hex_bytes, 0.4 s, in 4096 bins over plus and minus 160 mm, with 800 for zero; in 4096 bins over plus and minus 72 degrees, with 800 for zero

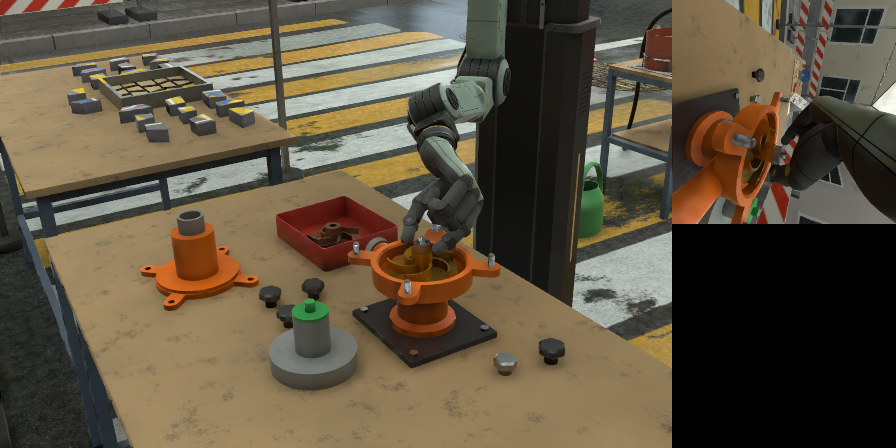R 111 507 1056, -58 56 -60, 71 -2 -70, 23, tips 19 27 148, 20 86 150, 8 51 86, -13 49 78. Base. Camera 1440, -2 41 91, 100 5 0

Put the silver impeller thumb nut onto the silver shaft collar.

76E80979680F823811CBA800800800800800800800800800800800800800800800
